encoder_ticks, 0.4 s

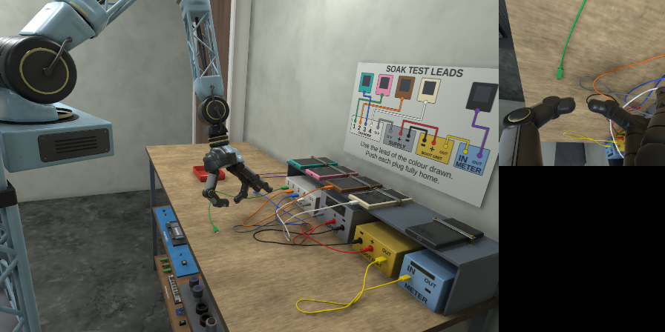R joints -7 43 -27 137 13 -2 -16, 467 -226 82, 1 -34 -94, 98 -17 8, 20, tips 0 -23 158, 30 124 157, 0 20 160, -30 125 157. Torso joints 621. Base. Camera -140 -821 489, 71 63 -32, 68 -73 7
1970,2543,1736,3605,2201,2020,1866,20,0,-23,158,30,124,157,0,20,160,-30,125,157,621,0,0,2048

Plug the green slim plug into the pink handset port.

1899,2580,1725,3626,2290,2045,1954,20,0,-23,158,30,124,157,0,20,160,-30,125,157,621,0,0,2048
